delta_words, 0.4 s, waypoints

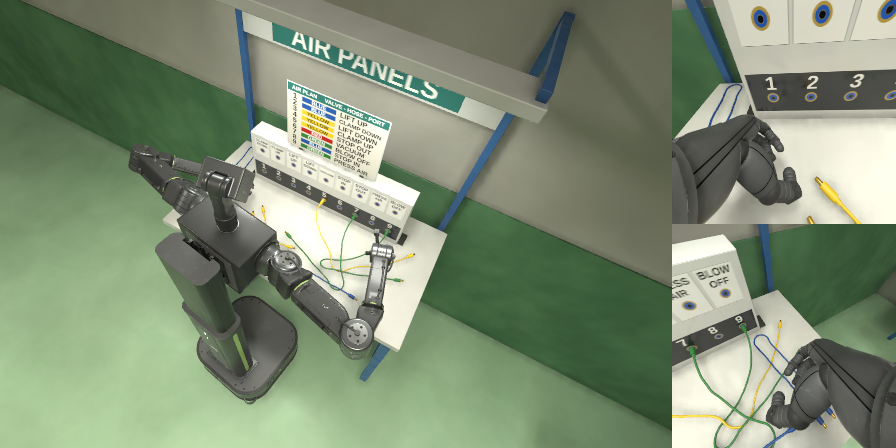R 260 1160 696, -44 78 44, 90 42 15, 14, tips 14 21 90, 14 58 92, 5 37 62, -8 34 56, -18 33 50. L -260 1323 1105, 52 83 -21, -9 -19 -98, 14, tips 14 -21 90, 14 -58 92, 5 -37 62, -8 -34 55, -18 -33 50. Base. Camera 2212, 8 81 58, 99 -10 0

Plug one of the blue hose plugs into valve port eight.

R left 1 up 1 away 1 tipaway 0 open 1i500501500m500500500l500500499 L left 1 away 1 tipaway 0 open 1t500501500i500500500m500500499r500500500l501500500 B495476491
